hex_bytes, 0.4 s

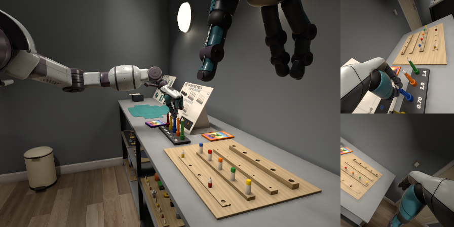R 114 9 314, 0 100 0, 93 0 37, 119, tips 21 -14 152, 30 130 154, 6 130 155. L 22 289 1187, 8 100 -1, -89 8 46, 0, tips 13 -48 153, 33 -65 156, 9 -56 87. Base. Camera 415, 0 23 97, 100 2 0

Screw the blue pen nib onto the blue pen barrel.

800800800800800800000800800800800800800800800800800800800800800800FEB7C988E80C81E77F814800800800800800800
